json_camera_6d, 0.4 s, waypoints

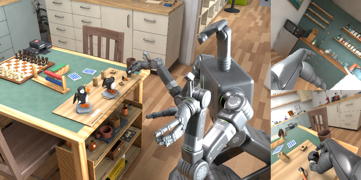R -37 -141 1985, -82 54 21, -13 -52 84, 28, tips 15 16 124, 15 76 125, 7 43 72, -10 40 64, -22 40 58. L 58 113 886, -95 29 -7, -19 -41 89, 96, tips 15 12 123, 21 -106 124, 4 -106 125, -13 -107 122, -28 -104 102. Base. Camera 1295, 1 -85 -53
{"right": {"position": [-0.037, -0.141, 1.985], "rotation": [-0.562, -0.659, -0.500, -0.132, -0.525, 0.841], "gripper": 0.028, "thumb": [0.015, 0.016, 0.124], "index": [0.015, 0.076, 0.125], "middle": [0.007, 0.043, 0.072], "ring": [-0.010, 0.040, 0.064], "little": [-0.022, 0.040, 0.058]}, "left": {"position": [0.058, 0.113, 0.886], "rotation": [-0.233, -0.865, -0.445, -0.193, -0.407, 0.893], "gripper": 0.096, "thumb": [0.015, 0.012, 0.123], "index": [0.021, -0.106, 0.124], "middle": [0.004, -0.106, 0.125], "ring": [-0.013, -0.107, 0.122], "little": [-0.028, -0.104, 0.102]}, "base": [0.000, 0.000, 0.000]}

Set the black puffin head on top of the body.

{"right": {"position": [-0.036, -0.155, 1.976], "rotation": [-0.562, -0.659, -0.500, -0.132, -0.525, 0.841], "gripper": 0.012, "thumb": [0.017, 0.034, 0.121], "index": [0.017, 0.058, 0.122], "middle": [0.007, 0.043, 0.068], "ring": [-0.010, 0.040, 0.060], "little": [-0.021, 0.041, 0.054]}, "left": {"position": [0.058, 0.114, 0.886], "rotation": [-0.232, -0.865, -0.445, -0.193, -0.407, 0.893], "gripper": 0.096, "thumb": [0.015, 0.012, 0.123], "index": [0.021, -0.106, 0.124], "middle": [0.004, -0.106, 0.125], "ring": [-0.013, -0.107, 0.122], "little": [-0.028, -0.104, 0.102]}, "base": [0.000, 0.000, 0.000]}
